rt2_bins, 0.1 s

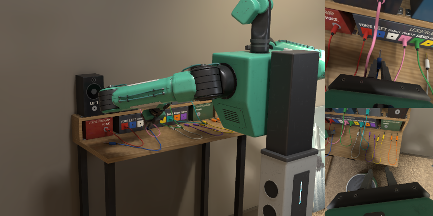R 433 -332 282, 44 16 -88, 34 -94 0, 37. L 671 126 53, 63 2 -78, 0 -100 -2, 12. Base. Camera -1108 1249 632, 80 -55 -22, -56 -83 1

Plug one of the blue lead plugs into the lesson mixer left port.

0 128 128 128 128 128 128 170 129 128 128 128 128 128 255 128 128 128
